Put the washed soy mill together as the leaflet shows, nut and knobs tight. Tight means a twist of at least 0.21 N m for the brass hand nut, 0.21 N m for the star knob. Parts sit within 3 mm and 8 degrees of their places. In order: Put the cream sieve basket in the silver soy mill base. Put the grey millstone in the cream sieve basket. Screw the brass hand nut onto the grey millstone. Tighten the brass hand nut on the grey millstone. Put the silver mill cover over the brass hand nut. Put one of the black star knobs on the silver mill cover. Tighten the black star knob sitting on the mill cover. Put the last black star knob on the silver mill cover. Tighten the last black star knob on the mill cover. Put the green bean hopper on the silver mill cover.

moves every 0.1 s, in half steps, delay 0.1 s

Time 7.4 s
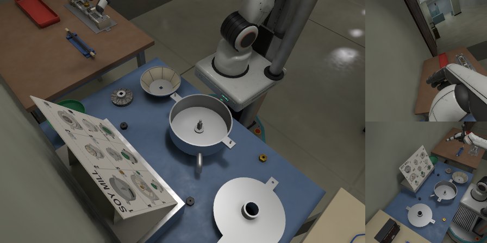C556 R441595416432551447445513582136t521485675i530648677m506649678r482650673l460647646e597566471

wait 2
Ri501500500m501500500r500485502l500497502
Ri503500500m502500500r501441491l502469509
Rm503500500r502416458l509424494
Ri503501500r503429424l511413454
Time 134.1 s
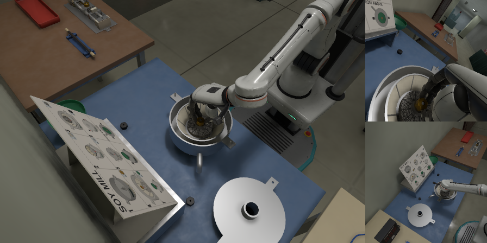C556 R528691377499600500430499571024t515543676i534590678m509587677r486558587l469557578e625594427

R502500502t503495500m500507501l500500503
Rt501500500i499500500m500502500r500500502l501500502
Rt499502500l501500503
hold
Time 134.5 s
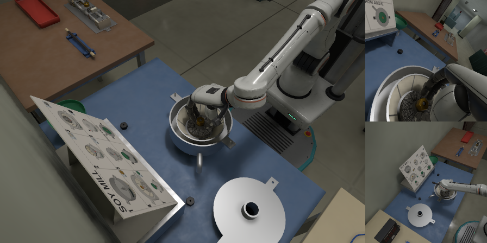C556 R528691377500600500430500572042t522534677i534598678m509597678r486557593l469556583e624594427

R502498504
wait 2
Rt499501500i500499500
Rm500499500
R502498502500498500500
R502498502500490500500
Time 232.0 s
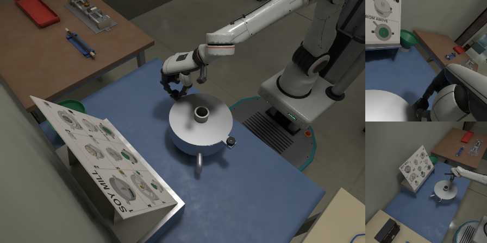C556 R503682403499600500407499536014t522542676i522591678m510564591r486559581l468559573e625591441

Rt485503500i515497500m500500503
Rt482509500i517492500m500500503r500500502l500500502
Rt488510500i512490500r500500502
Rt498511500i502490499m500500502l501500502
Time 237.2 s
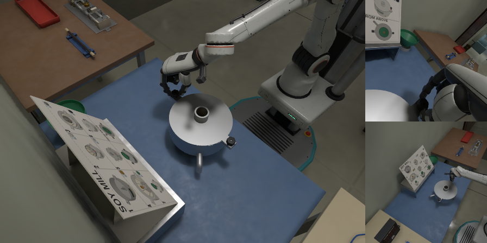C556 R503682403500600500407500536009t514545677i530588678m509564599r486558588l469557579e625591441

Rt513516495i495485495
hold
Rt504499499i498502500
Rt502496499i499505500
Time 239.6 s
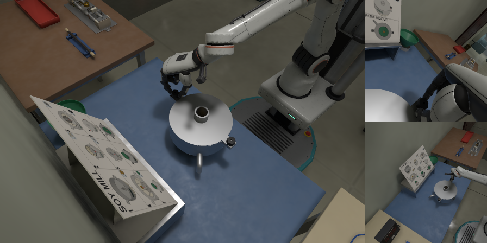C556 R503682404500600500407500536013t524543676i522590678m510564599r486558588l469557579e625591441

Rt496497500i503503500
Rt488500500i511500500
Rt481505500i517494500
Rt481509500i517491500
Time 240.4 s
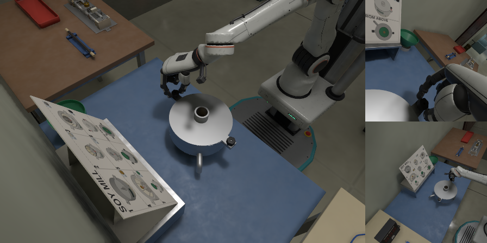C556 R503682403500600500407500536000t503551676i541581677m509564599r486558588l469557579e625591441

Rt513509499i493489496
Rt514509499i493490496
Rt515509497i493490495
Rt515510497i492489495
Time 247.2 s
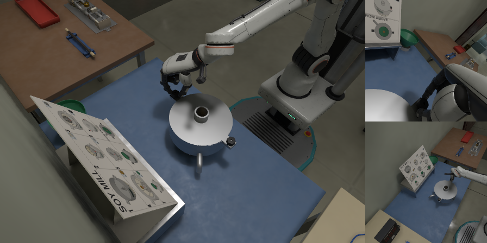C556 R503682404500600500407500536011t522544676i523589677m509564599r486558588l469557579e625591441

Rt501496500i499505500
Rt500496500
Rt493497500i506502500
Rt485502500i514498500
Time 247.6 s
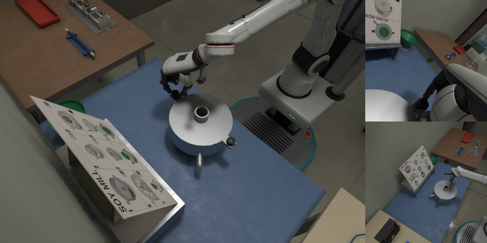C556 R503682403500600500407500536017t523540676i522593677m510564599r486558588l469557579e625591441

Rt480507500i518493500
Rt484510500i514490500
Rt495511499i505490499
Rt506514498i496487497
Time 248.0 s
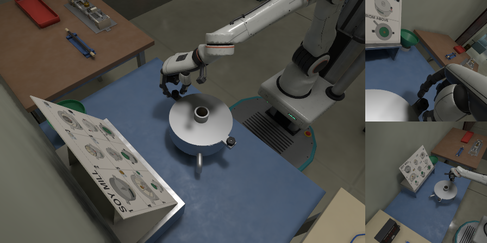C556 R503682403500600500407500536004t502549676i542584678m509564599r486558588l469557579e625591440

Rt512515498i492485496
Rt513509500i493489497
Rt513508499
Rt514509498i494490495
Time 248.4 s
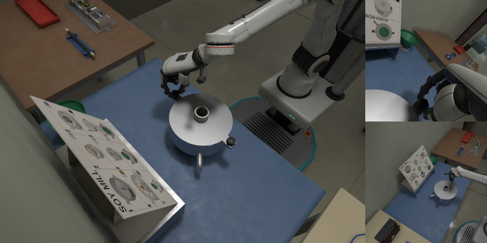C556 R503682403500600500407500536001t505551677i538582678m509564599r486558588l469557579e625591440

Rt514510497i493489495
Rt515511496i492489494
Rt515512496i491488495
Rt515514495i492487495
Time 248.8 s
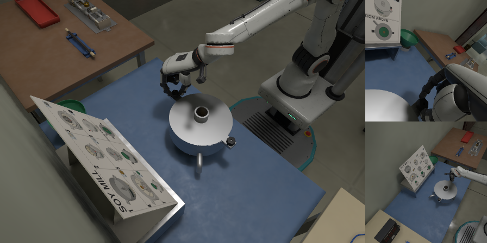C556 R503682403500600500407500536009t513546677i531587678m509564599r486558588l469557579e625591441

Rt514516495i494485495
hold
Rt504500499i497501500
Rt503497499i499504500
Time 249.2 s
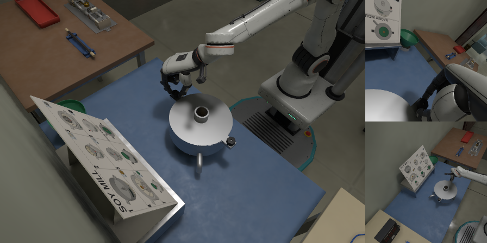C556 R503682404500600500407500536012t522543677i522589678m510564599r486558588l469557579e625591441

Rt502496499i499505500
Rt497497500i503503500
Rt488500500i511499500
Rt481506500i517494500
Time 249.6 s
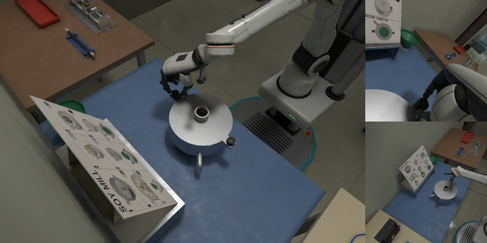C556 R503682403500600500407500536018t519539676i526594678m510564599r486558588l469557579e625591440

Rt481510500i517491500
Rt490510500i509490499
Rt502512499i499488497
Rt511515498i493485496
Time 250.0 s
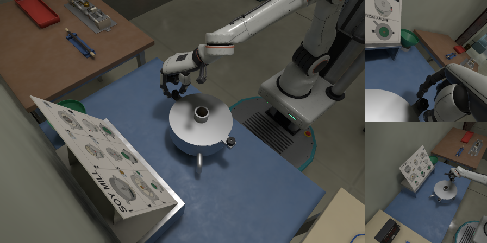C556 R503682403500600500407500536003t502549676i542584678m509564599r486558588l469557579e625591440

Rt512514498i492486496
Rt513509499i494490497
Rt513508499i493490496
Rt515509497i493490495
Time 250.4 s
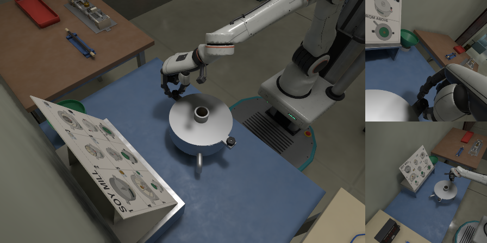C556 R503682403500600500407500536001t506550676i538582678m509564599r486558588l469557579e625591441

Rt515510497i492489495
Rt516512496i492488495
Rt515513495i491487494
Rt515515495i493486495
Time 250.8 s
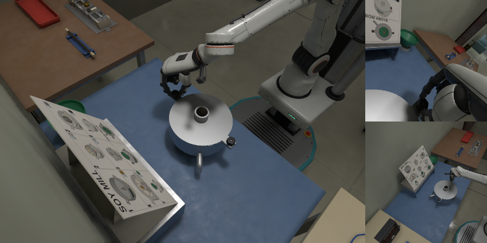C556 R503682403500600500407500536009t513545677i531587678m509564599r486558588l469557579e625591441

Ri496485495
Rt510518494i499484495
Rt504498499i498502499
Rt502496500i498505500
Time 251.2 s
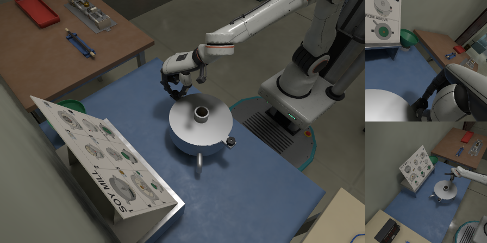C556 R503682404500600500407500536012t523543676i522589678m510564599r486558588l469557579e625591441

R500498498t498496500i500504500
Rt491498500i508501500
Rt483503500i515497500
Rt480508500i518492500
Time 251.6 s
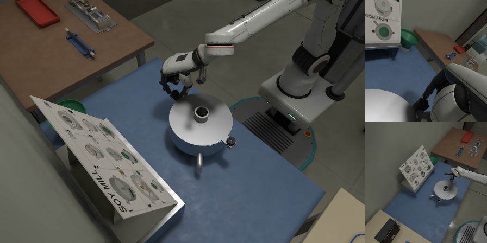C556 R503682403500600500407500536017t515540676i530593678m509564599r486558588l469557579e625591440

Rt487510500i513491500
Rt497512499i503489498
Rt508514499i495486497
Rt512515498i492485496
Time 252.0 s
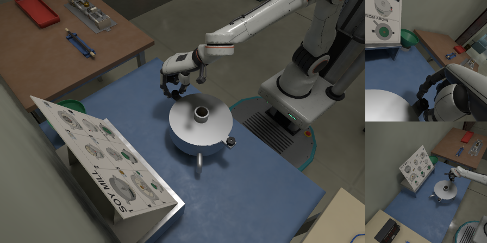C556 R503682403500600500407500536001t503551676i541582677m509564599r486558588l469557579e625591440

Rt513510499i493489497
Rt514509498
Ri493490495
Rt515510497i492490495
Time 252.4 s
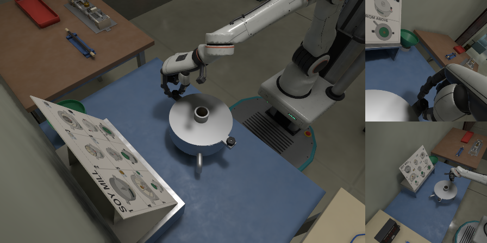C556 R503682403500600500407500536002t506549677i538582678m509564599r486558588l469557579e625591440

Rt516512496i492489494
Rt516513495i492488494
Rt515515495i493486495
R502498500t513516494i494485495
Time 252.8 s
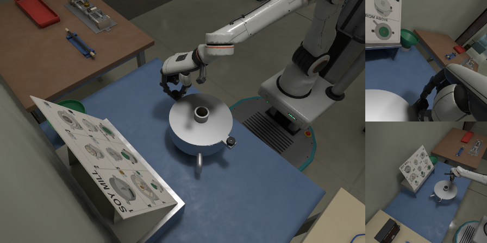C556 R503682404500600500407500536011t517544676i527588678m509564599r486558588l469557579e625591440

Rt510517495
Rt503499499i498501500
Rt501496499i499504500
Rt500496500i499505500
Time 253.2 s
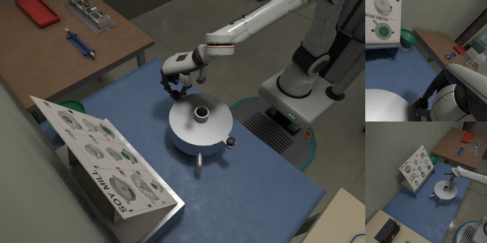C556 R503682404500600500407500536013t523542676i522590678m510564599r486558588l469557579e625591441

Rt495497500i505503500
Rt486501500i513499500
Rt480507500i518493500
Rt482510500i516491500
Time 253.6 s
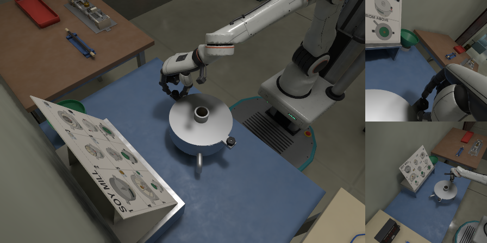C556 R503682403500600500407500536017t514540676i531593678m509564599r486558588l469557579e625591440

Rt493511500i507490499
Rt504513499i497488497
Rt511515498i492485496
Rt514510499i493489497
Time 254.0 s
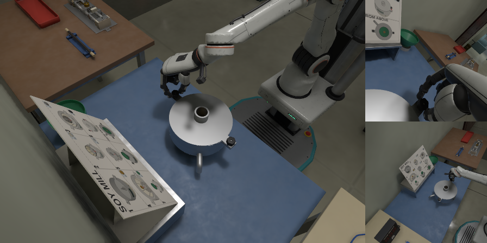C556 R503682403500600500407500536000t503552676i540581677m509564599r486558588l469557579e625591440

Rt514509499
Rt514509499i493490496
Rt514510497i493489495
Rt515511496i492489495
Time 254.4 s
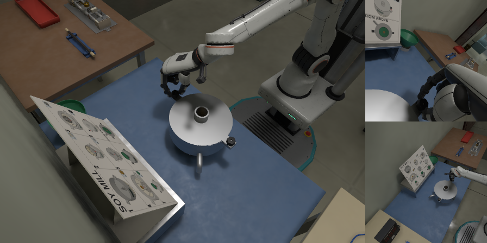C556 R503682403500600500407500536004t508549677i537584678m509564599r486558588l469557579e625591441

Rt515512495i492488494
Rt515514495i492487495
Rt513516495i493486495
Rt512517495
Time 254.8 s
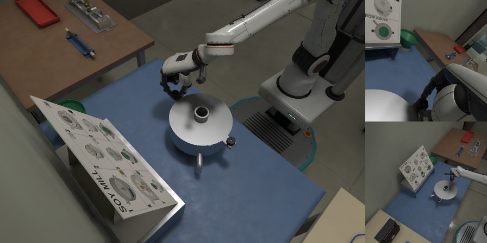C556 R503682404500600500407500536011t517544676i526588678m509564599r486558588l469557579e625591441

Rt505500499i496501500
Rt503498499i499503500
Rt502496499i499505500
Rt498497500i502503500
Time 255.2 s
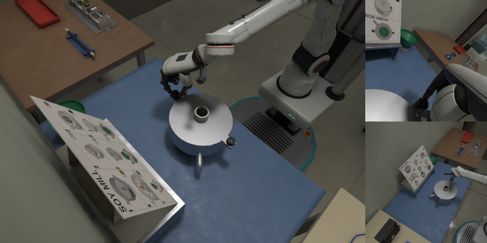C556 R503682403500600500407500536014t523542676i521591678m510564599r486558588l469557579e625591441

Rt489499500i509501500
Rt481505500i516496500
Rt481509500i518491500
Rt488510500i511490499
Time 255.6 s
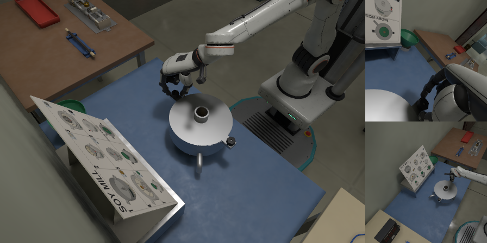C556 R503682403500600500407500536012t506544676i538590678m509564599r486558588l469557579e625591440

Rt500512499i501489498
Rt509514498i494486496
Rt512515498i492485496
Rt513509500i494489497
